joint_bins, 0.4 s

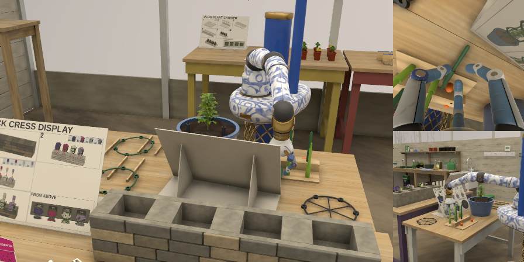R joints -39 74 -11 41 13 73 103, 557 361 58, -12 -3 -99, 29 -96 0, 33, tips 0 -24 146, 21 12 147, -21 12 147. Torso joints 483. Base. Camera 1803 856 769, -76 -53 -39, -57 82 0

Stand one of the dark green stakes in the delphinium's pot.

129 134 129 126 129 122 127 58 128 128 128 128 128 128 128 128 128 128 128 128 128
